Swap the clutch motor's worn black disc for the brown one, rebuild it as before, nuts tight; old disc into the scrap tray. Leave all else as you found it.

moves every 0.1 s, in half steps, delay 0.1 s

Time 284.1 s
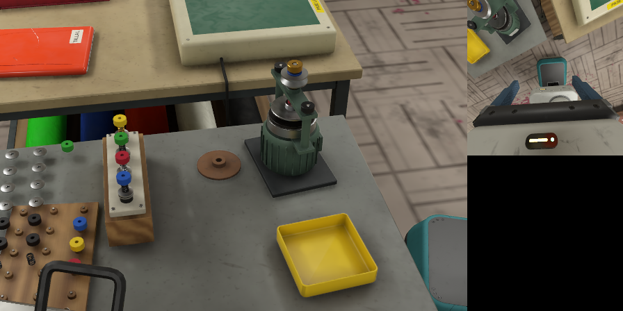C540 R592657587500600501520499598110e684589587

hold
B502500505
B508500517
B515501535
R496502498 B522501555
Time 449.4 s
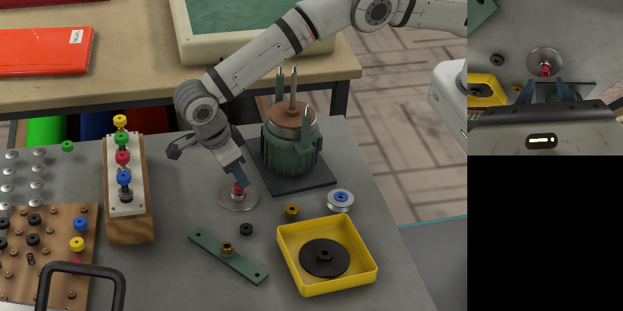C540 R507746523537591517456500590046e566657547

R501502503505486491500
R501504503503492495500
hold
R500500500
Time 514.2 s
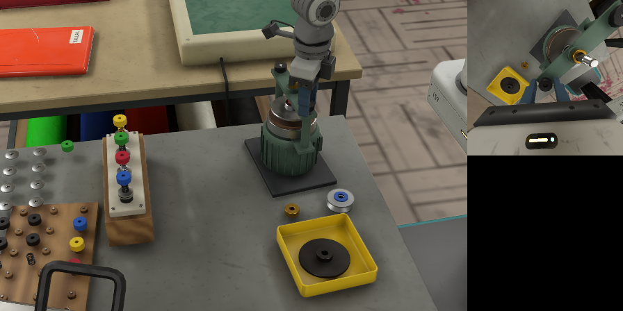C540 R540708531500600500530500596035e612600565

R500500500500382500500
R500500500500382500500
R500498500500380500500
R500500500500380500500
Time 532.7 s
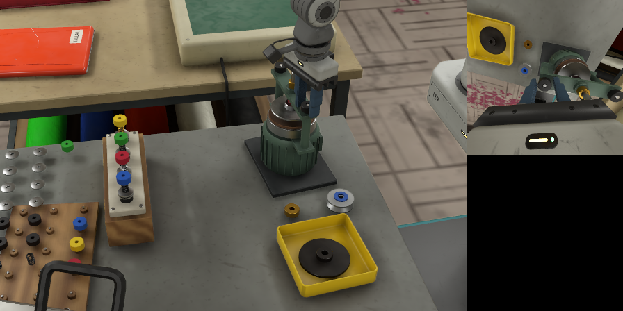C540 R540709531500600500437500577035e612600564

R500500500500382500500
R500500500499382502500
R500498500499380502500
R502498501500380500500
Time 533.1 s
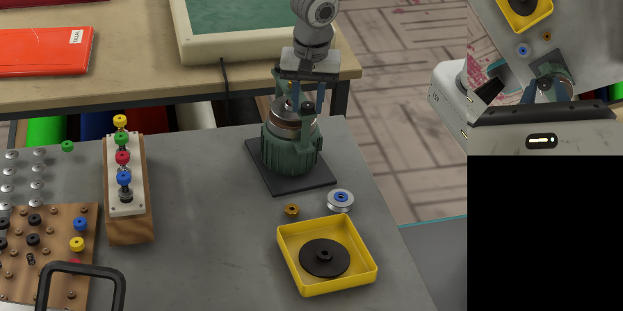C540 R540709531500600500400500502035e612600564

R500500500500382500500
R500500500500382500500
R500500500500380500500
R500500500499380502500
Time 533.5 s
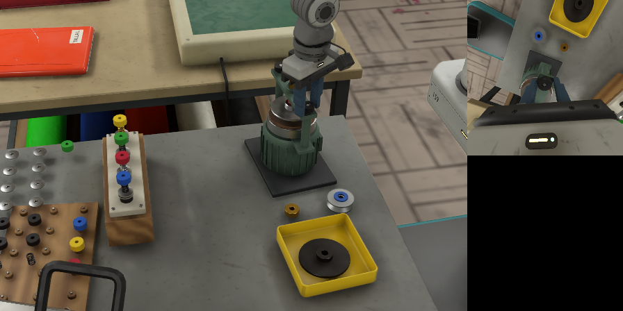C540 R540709531500600500434500424035e612600564

R500500500499390502466
R502498501500430500500
hold
R500500500500496500500
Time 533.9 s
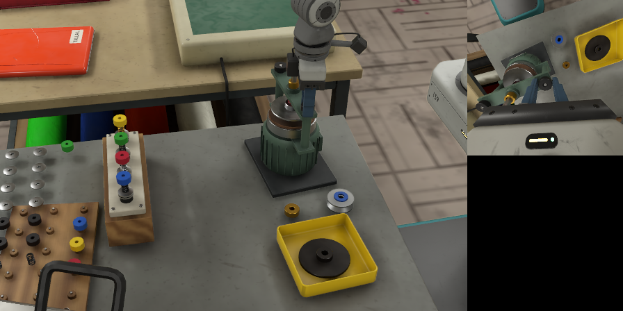C540 R540709531500600500502500400028e612600564

R500500500500508500500
R500500500500548500500
R500500500500592500500
R500500500500616500500
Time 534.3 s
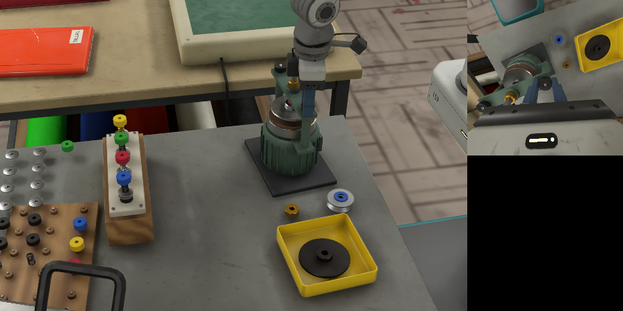C540 R540709531500600500490500401027e612600564

R500500500500620500500
R500500500500620500500
R500500500500620500500
R500500500500620500500
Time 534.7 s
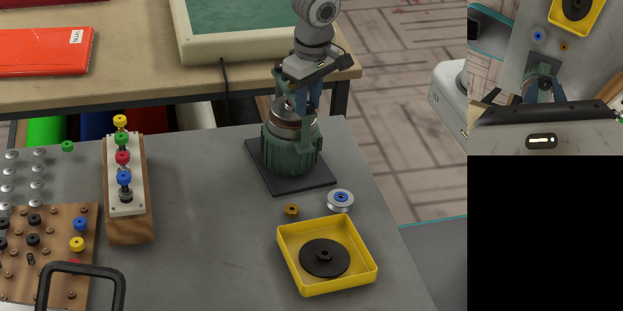C540 R540709532500600500418500443027e612600564

R500498500501618498500
R498498499499618497500
R498498499498620499500
R498498499500620500500
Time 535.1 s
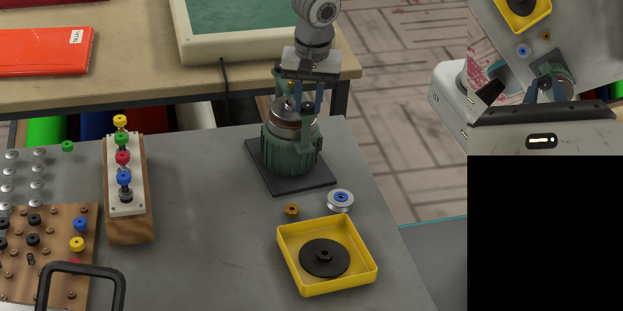C540 R540709532500600500403500526027e612600564

R498498499500620500500
R498498499498620499500
R498498499498620499500
R498498499498620499500
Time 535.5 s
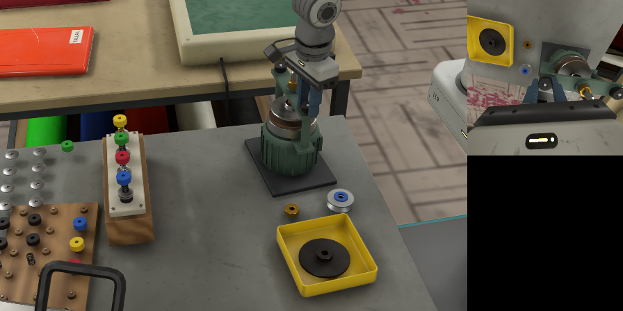C540 R541709531500600500458500591027e612600564

R497498501498620499500
R497498501498618499500
R497498501498618499500
R497498501500620500500
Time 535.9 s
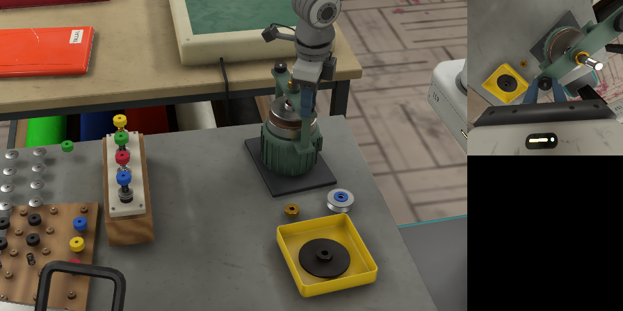C540 R541709531500600500543500590027e612600564

R497498501500620500500
R497498501500620500500
R499498502500616500500
R499498502500600500500
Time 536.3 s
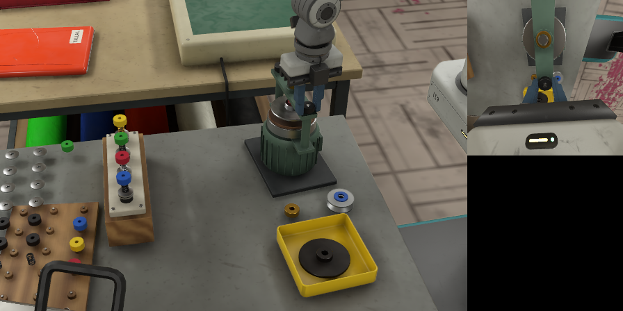C540 R540709531500600500597500525027e612600564

R499498502500582500500
R500498500500564500500
R498498499500550500500
R498498499500530500500
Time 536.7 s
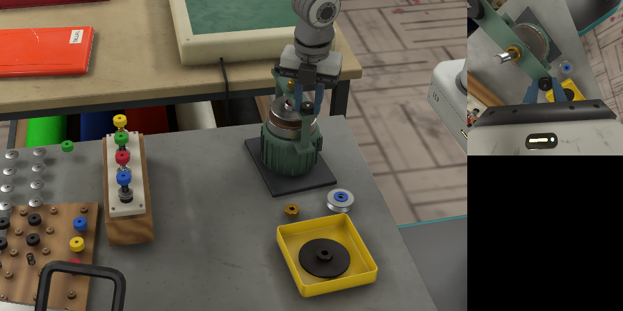C540 R540709531500600500594500466027e612600564

hold
R499498502500504500500
hold
R499498502500502500510
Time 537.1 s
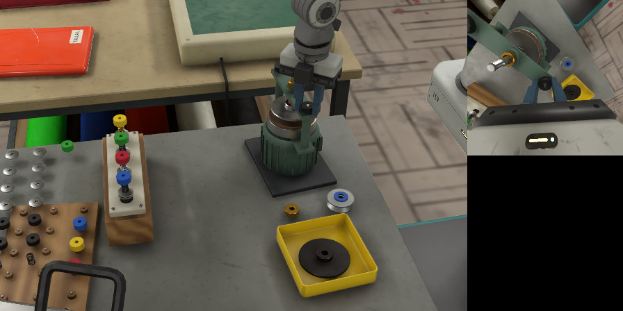C540 R540709531500600500589500454027e612600564

R499496502
R499494502500500500514
R500496500500500500500
hold
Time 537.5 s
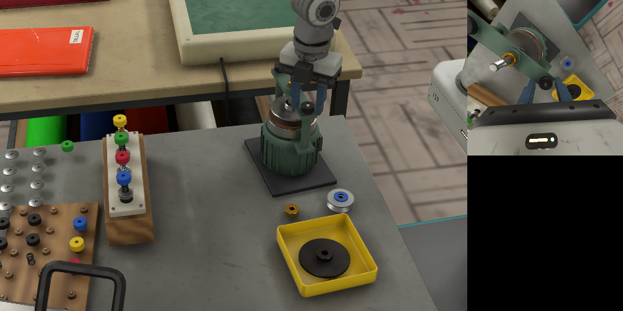C540 R540708532500600500589500454041e612600565

R500488500
R501476498500498500528
R500476487500488500500
R499490468500474500500
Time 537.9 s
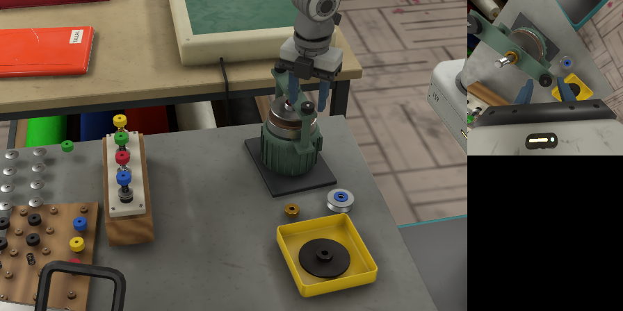C540 R540705531500600500589500455054e613599565

R504524444500452500500
R517556428500432500500
R536584435500422500500
R552600452500420500500
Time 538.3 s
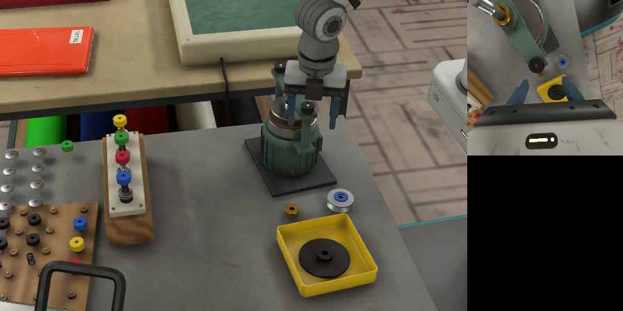C540 R542712519500600500600500493069e611602559

R562608476500422500500
R564610493498422499500
R554608505498424499500
R540600509497432501500
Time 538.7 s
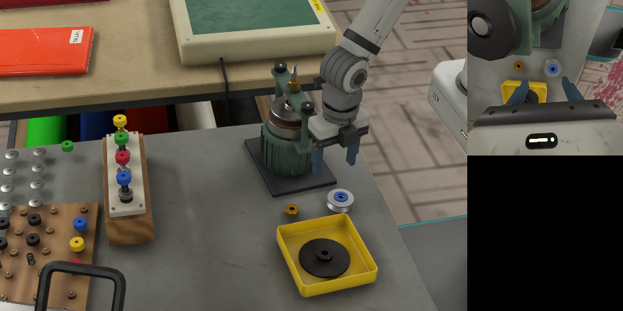C540 R555736514500600500587499549069e607607551

R523576507499452502500
R511548505500474500500
R504520502500490500500
R500506500
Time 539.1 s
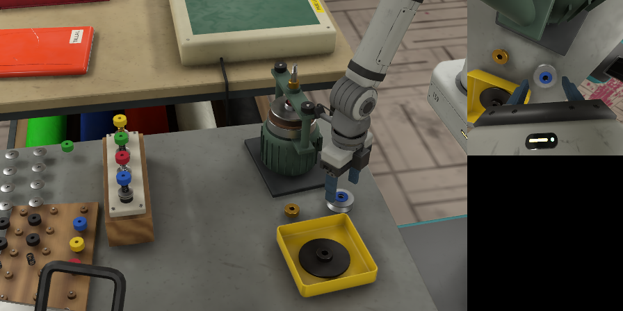C540 R560750516500600500569500573069e601613546

R500500500500500500500
hold
hold
R499506502
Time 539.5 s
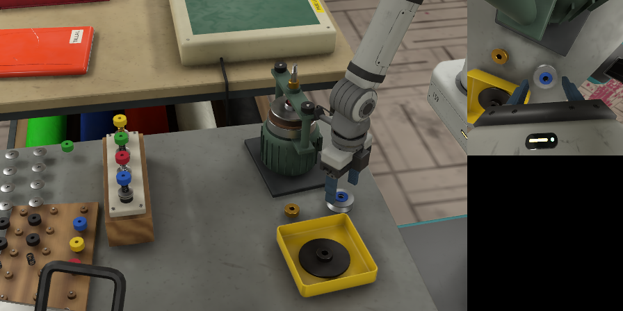C540 R559750516500600500568500573069e601613545

R499516502
R499530502
R500538500
R500532500
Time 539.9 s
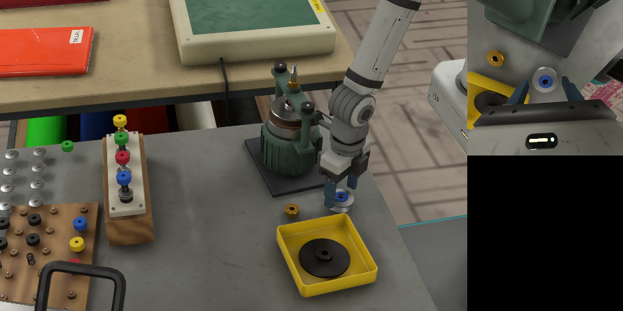C540 R559755516500600500568500573069e599615544

R500522500
hold
hold
hold
